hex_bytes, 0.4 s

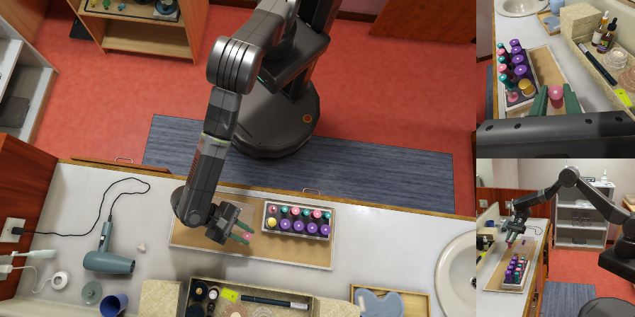R 23 940 27, 73 57 -37, -44 -1 -90, 25. Camera 1073, 0 96 27, 100 0 0

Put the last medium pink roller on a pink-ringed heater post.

92A4228D49387F571CCE4
